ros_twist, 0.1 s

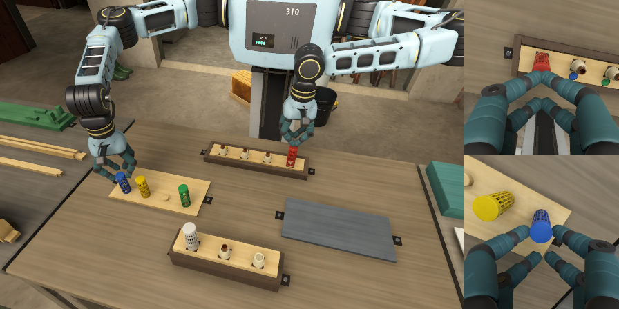R 551 -345 74, 0 0 -100, 46 -89 0, 23, tips 19 -20 131, 19 19 132, -19 11 131, -19 -8 131. L 350 97 112, 1 0 -100, 18 -98 0, 0, tips 19 5 130, 19 -6 131, -19 -6 130, -19 6 130. Base. Camera 946 75 598, -70 -19 -69, -25 97 -1

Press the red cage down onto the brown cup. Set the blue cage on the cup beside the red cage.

right_twist: {linear: {x: -0.002, y: 0.003, z: 0.003}, angular: {x: 0.00, y: 0.00, z: 0.00}}
right_gripper: {position: 0.022}
right_thumb: {thumb_x: 0.000, thumb_y: 0.000, thumb_z: 0.000}
right_index: {index_x: 0.000, index_y: 0.000, index_z: 0.000}
right_middle: {middle_x: 0.000, middle_y: -0.014, middle_z: 0.000}
right_ring: {ring_x: 0.000, ring_y: 0.000, ring_z: 0.000}
left_twist: {linear: {x: -0.003, y: 0.001, z: 0.014}, angular: {x: 0.00, y: 0.00, z: 0.00}}
left_gripper: {position: 0.000}
left_thumb: {thumb_x: 0.000, thumb_y: 0.000, thumb_z: 0.000}
left_index: {index_x: 0.000, index_y: 0.000, index_z: 0.000}
left_middle: {middle_x: 0.000, middle_y: 0.000, middle_z: 0.000}
left_ring: {ring_x: 0.000, ring_y: 0.000, ring_z: 0.000}
cmd_vel: {linear: {x: 0.000, y: 0.000}, angular: {z: 0.00}}
